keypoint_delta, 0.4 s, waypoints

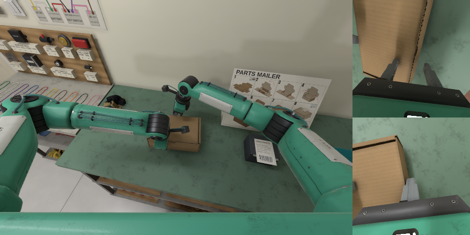R -11 600 516, -30 95 5, 12 -1 99, 0. L -51 590 356, 4 95 31, -10 32 -94, 62. Base. Head 0 50. Camera 669, 0 77 64, 100 0 0

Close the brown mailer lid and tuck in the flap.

R504489502 L500491501500500502499503494 B500500500
